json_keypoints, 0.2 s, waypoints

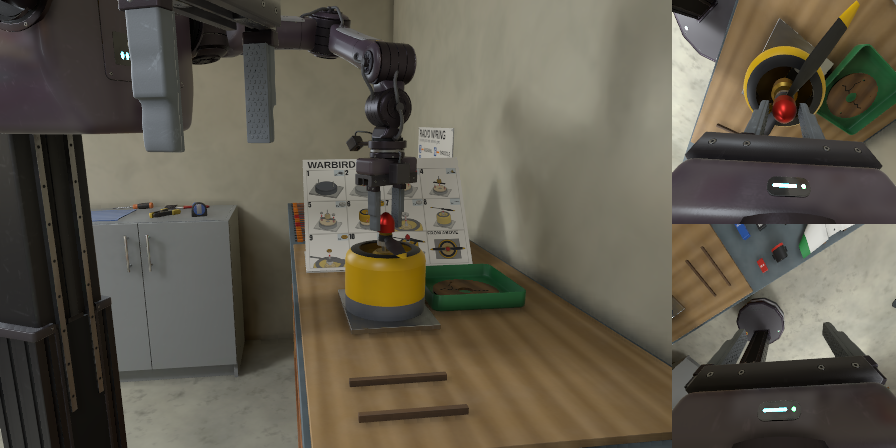R 420 -292 370, 0 0 -100, 0 -100 0, 110. L 424 267 189, 0 0 -100, 61 79 0, 42. Base. Camera 592 -578 374, -29 93 -21, 95 30 -1
{"right": {"points": [420.7, -292.1, 489.9, 420.4, -227.0, 370.0, 420.5, -357.0, 369.8]}, "left": {"points": [423.9, 267.4, 309.5, 442.6, 291.8, 189.4, 404.7, 242.2, 189.6]}, "base": [0.0, 0.0, 0.000]}

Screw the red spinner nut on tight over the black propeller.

{"right": {"points": [420.1, -291.8, 490.0, 419.9, -226.7, 370.1, 420.0, -356.7, 370.0]}, "left": {"points": [423.5, 268.0, 309.2, 414.2, 297.2, 189.0, 432.9, 237.7, 189.3]}, "base": [0.1, -0.1, -0.001]}
